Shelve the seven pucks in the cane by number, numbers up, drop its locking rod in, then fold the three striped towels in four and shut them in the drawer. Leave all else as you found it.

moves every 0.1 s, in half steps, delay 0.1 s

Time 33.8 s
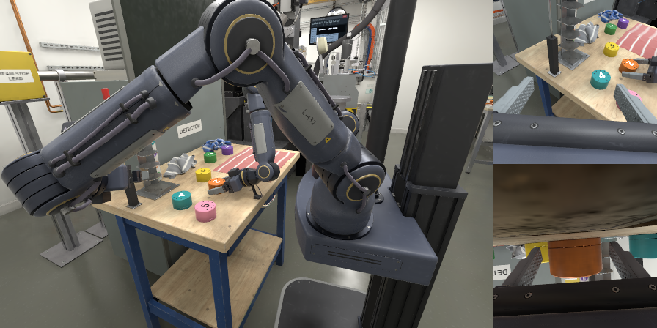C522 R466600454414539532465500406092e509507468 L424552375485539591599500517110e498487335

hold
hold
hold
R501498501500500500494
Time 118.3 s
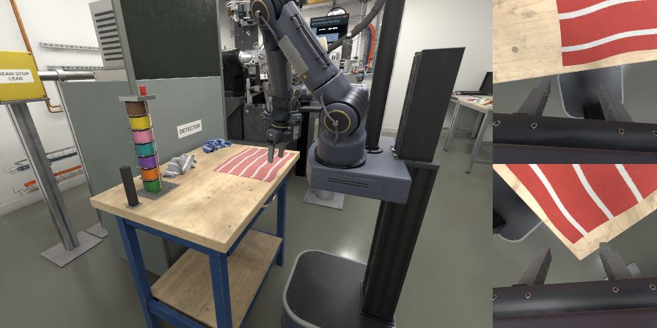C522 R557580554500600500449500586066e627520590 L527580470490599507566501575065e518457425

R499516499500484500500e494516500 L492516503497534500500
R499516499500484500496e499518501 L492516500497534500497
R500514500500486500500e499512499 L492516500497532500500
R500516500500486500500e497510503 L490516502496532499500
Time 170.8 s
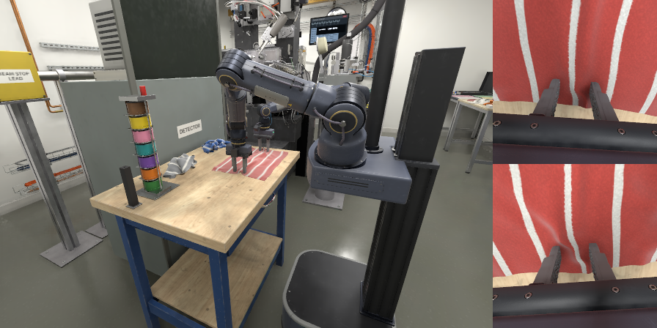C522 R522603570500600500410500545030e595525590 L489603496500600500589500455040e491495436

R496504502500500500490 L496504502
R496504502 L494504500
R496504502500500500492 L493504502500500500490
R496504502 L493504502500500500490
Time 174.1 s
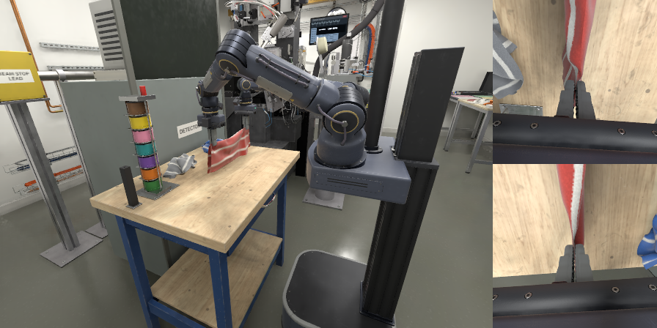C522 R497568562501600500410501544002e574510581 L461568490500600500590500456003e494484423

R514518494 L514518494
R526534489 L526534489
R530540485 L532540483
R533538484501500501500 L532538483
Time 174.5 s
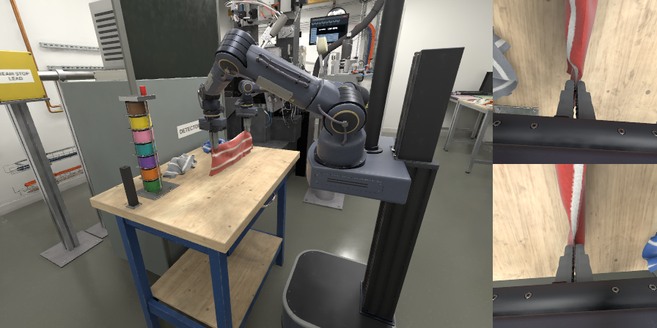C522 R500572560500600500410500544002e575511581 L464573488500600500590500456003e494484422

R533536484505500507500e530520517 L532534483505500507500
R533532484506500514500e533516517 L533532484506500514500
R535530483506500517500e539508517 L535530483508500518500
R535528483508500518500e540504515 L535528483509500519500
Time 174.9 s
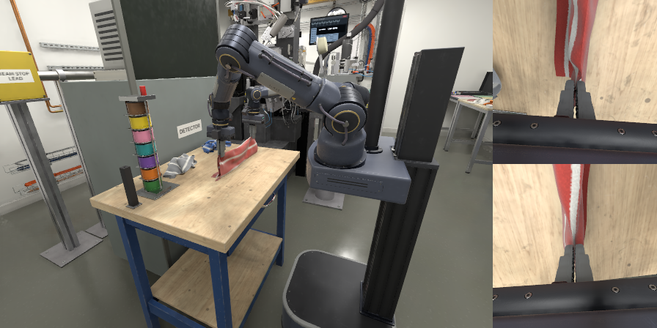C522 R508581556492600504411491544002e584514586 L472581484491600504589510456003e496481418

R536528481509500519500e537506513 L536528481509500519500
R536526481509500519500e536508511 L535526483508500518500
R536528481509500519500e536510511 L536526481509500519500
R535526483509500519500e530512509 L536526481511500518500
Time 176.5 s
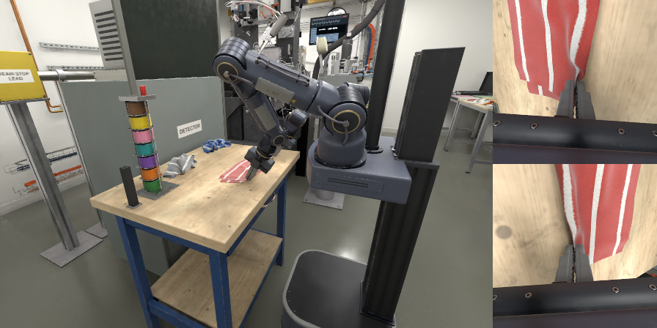C522 R534601543455587522423450539002e605529591 L499601471455586523578550462003e492489422

hold
hold
hold
R500496500500500500520 L501496499500500500519
R500494500 L501494499
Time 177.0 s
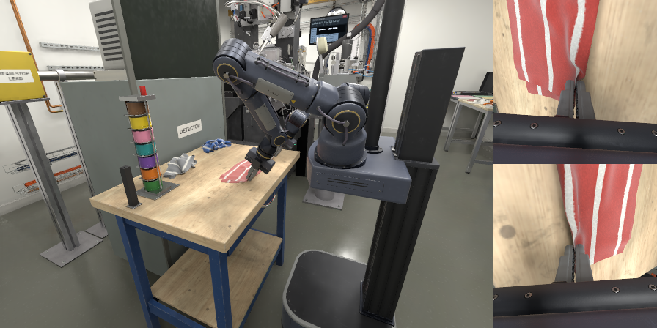C522 R535601543455587522422450539002e605529591 L499601471455587523578550462003e492489422

hold
R503498497 L503498497
R511498494 L511498494
R521496489e508508500 L519498491
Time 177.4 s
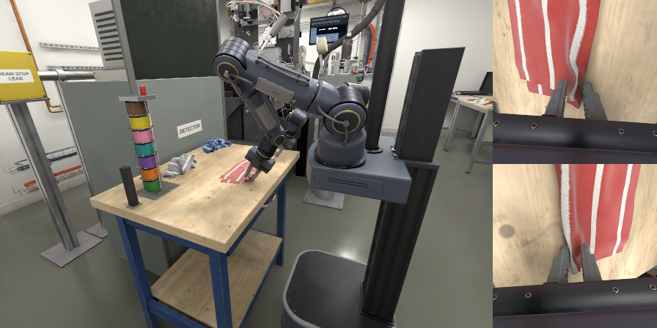C522 R535600543455587522422450539022e605528591 L499600471455587523578550462022e492489422

R525496488e511512500 L525498488
R523498486 L523496486
R525498488 L523498486
R525496488 L524498489
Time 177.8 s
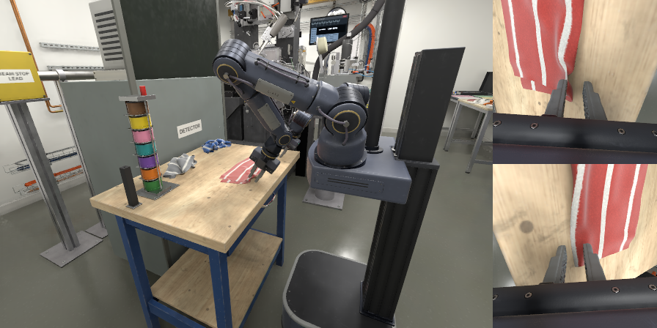C522 R540600540455587522422450539022e607530591 L505600468455587523578550462022e491490423

R524498489 L525498488
R523492486500500500518 L525492488500500500518
R518464489 L518464489
R512440492e500454503 L512440492
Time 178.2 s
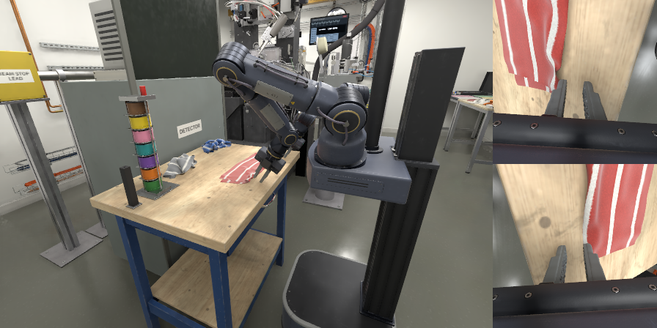C522 R545598538455587522422450539022e608531591 L509598466456587523578550462022e491491424

R508456494 L508456497
L504484498
hold
hold
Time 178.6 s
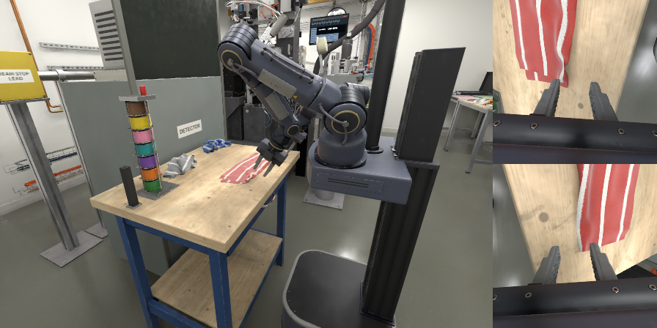C522 R546591537455587522422450539040e608524591 L511591466455587523578550462040e496481421

hold
hold
R483496498500488492500 L502500510503488497504
R466494496501476484500 L504500522507476493500
R459494495501472482500 L503500527508472491500
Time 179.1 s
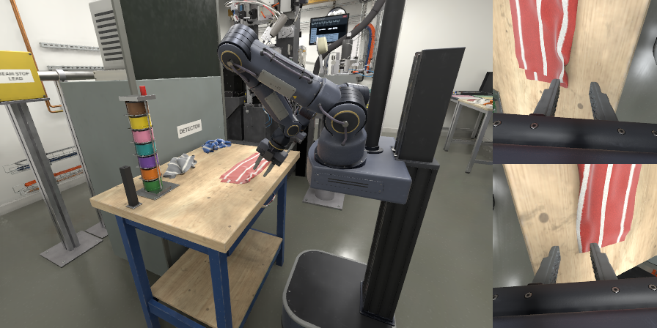C522 R543591537458589520418454534040e605519591 L511591467455587521581549467040e495482423

R460494493498474482500 L504500525508474491503
R457492493498474482500e464470492 L505500527508472491500
R460492493498472482500e464478489 L505500527508472491500
R460492493499472480500e460480490 L505502527508472491500
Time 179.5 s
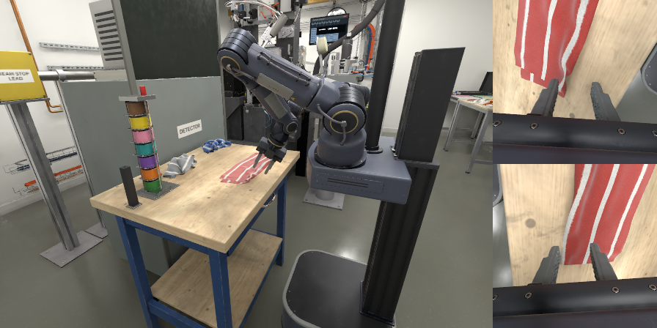C522 R535590536466593512408464519040e599513590 L511591473457589518588546485044e495484426

R460492496499472480500 L505502527510472493500
R460492496498474482500 L504500525510474493500
R460492496498474482500 L505500527508474491500
R462492495499474483500 L505500527508474491500
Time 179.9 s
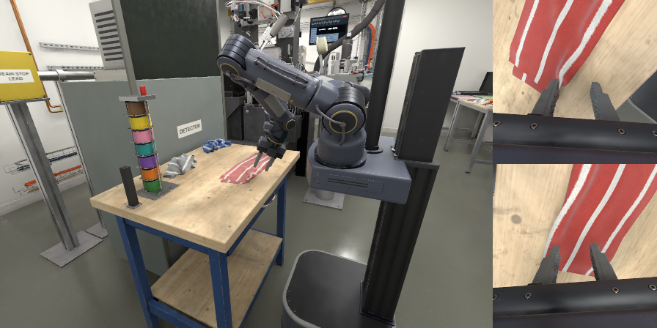C522 R526588536479598505402479499040e590509587 L512592479459590515591540507043e494486430

R462494495499472483500 L505502527508472491503
R464496492501472482500 L504500525508472491500
R466496490499474483500e448516480 L507500525508474491504
R465498487498472485500e452522481 L507500525508474491500
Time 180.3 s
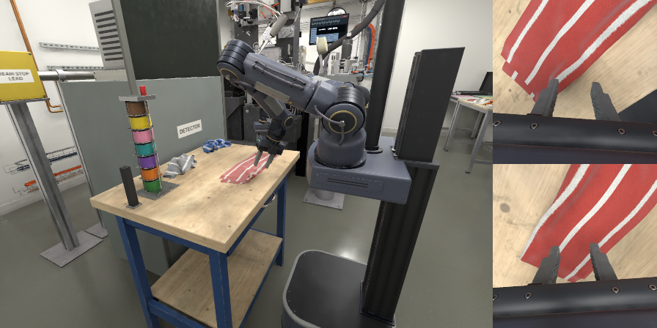C522 R516587534494600501403494477040e577510582 L513592486463592511590532531047e493489434

R467500486495470487503 L505500527508472491500
R470502483495470490500 L505502527510474493500
R471504481494470492504 L507502528510474493500
R474506481493470493500 L505500527508472491500
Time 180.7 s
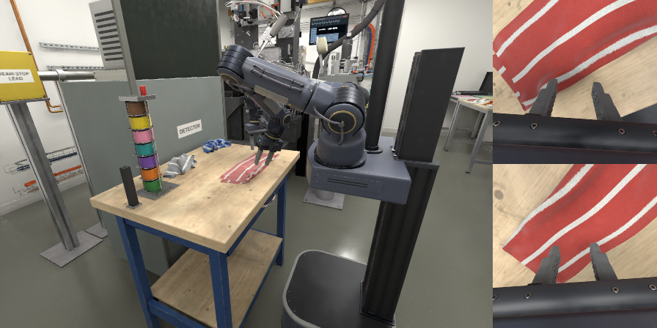C522 R510588532503600498409501458040e570513579 L514593491466594510584525548047e493492436

R474508478491468495506 L504500528508472491503
R475508477493468496500 L505500527508474491500
R476510476494470495500e465526476 L505500527508474491500e495520509
R475510477493470493500e465528473 L505500527508474491500e495522509
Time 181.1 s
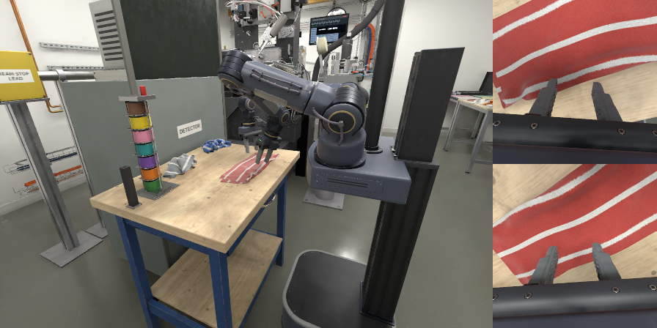C522 R504589527509599493422502437046e562517575 L515593497471595509573516566047e493494439

R475508477493468493504e466522472 L505500527508474491504
R475508477493468493500 L507500528510472493500
R476508476493470493500 L507500528510472493500
R475508477493470496500 L506500529508472491500
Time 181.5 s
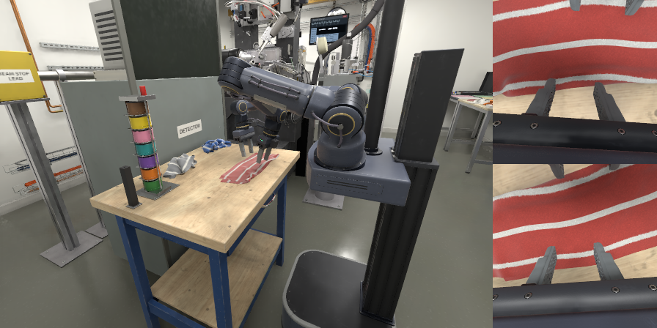C522 R498592523516598490439502421050e555522568 L516593503475596510559507580051e492499441

R478512480493472496500 L504504525508476491500
R485518486496482496500 L504512517505486494500
R497526494499494499505 L503524503501496499500
R501530501 L501530499
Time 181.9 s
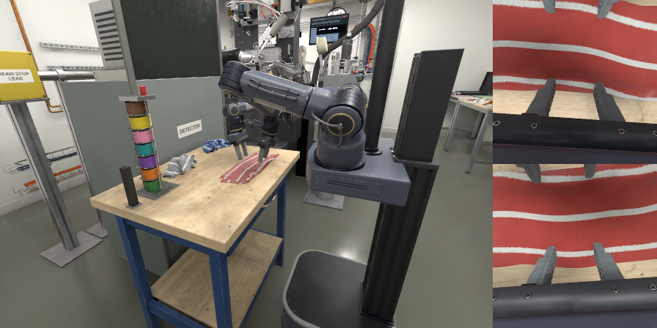C522 R493595518522597489456500410050e548525562 L516595509479597511545500590051e492502444

R503528500 L501530499
R501522499 L503522500
R501514499501500501497 L501514499
R501510499e501514499 L501512499
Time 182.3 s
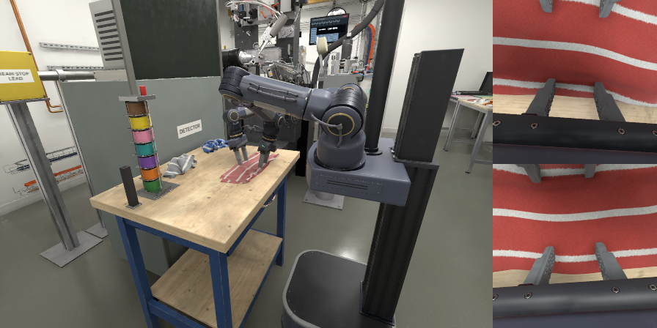C522 R493601519522597489456500410055e548528561 L516601509479597510544500590051e492505446

R501510499 L501510499e494514503
L501506499
hold
hold
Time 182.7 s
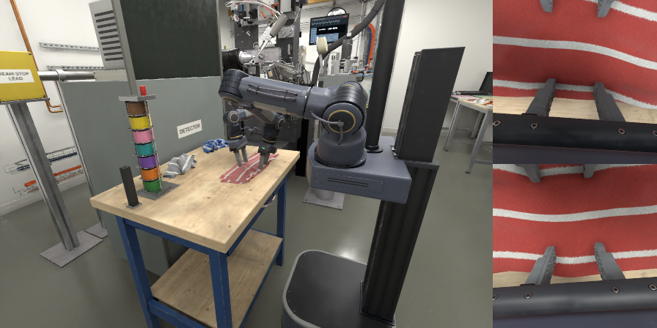C522 R493603519522597490456500410052e548530561 L516603509478597511545500590051e491507447

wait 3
R503504503500500500493 L503502500500500500494
R504504504500500500490 L504502504500500500490
R506504505500500500490 L506502505500500500490
R506504508500500500490 L506502505500500500490
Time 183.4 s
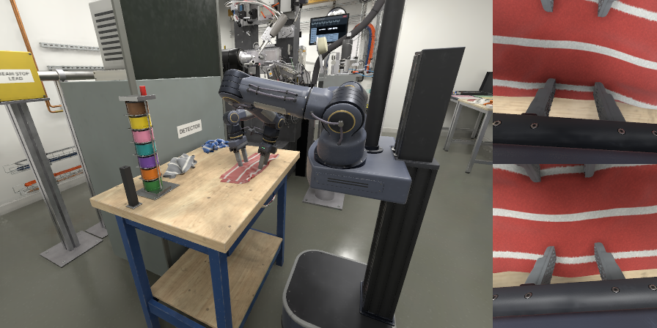C522 R493603519522597489456500410052e548530561 L517603509478597510544500590048e491507447

R506504508500500500490 L506502505500500500490
R506504505501500499490 L505502507501500499490
R506504505501500499490 L505502507501500499490
R506504505500500500490 L504502504500500500490
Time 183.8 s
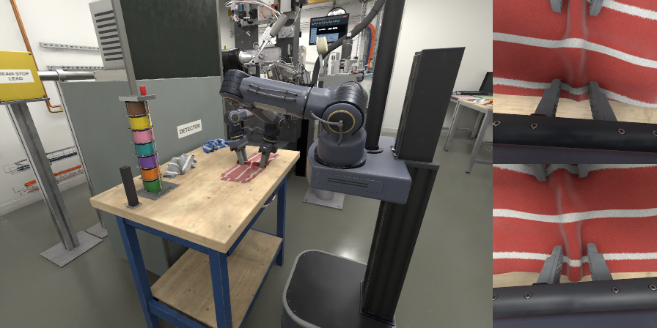C522 R494602520522597489456500410032e549530562 L517603511478597511544500590032e492507448

R506504508500500500490 L506502505500500500490
R506504508500500500490 L506502505500500500490
R505504507 L505502507
R506504505500500500495 L506502505500500500495
